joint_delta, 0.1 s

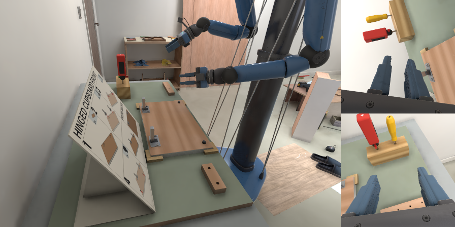R joints 2 -36 138 -17 -49 -159, 392 -274 266, 78 -24 -57, -30 -95 0, 64. L joints -36 -22 97 97 -5 -30, 407 -40 163, 74 -63 -24, 7 42 -90, 25. Torso joints 819. Base. Camera 821 769 483, -35 -80 -49, -92 38 4

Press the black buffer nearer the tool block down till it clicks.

L524499504490453449500 B500500500
